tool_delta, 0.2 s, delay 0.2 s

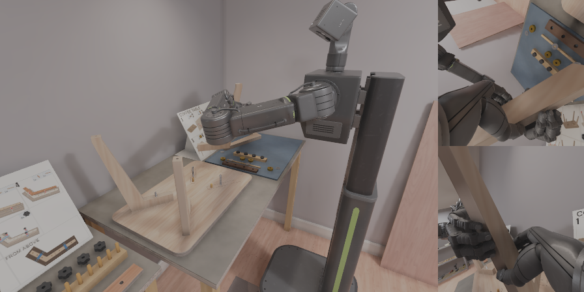R 52 356 1139, -1 33 -94, -94 -33 -11, 41, tips 14 14 105, 17 67 106, 4 68 105, -10 68 102, -23 64 92. L 63 313 1139, -22 41 89, -96 -27 -11, 37, tips 13 -14 104, 17 -63 105, 3 -63 106, -10 -62 102, -23 -61 92. Base. Camera 605, 0 39 92, 100 1 0

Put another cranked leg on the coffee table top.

R501500500500500500502t500498500i500502500m500502500r500502500l500501500 L500500500500500500485t502470491i500515497m500510498r500503499l500501500 B500500500
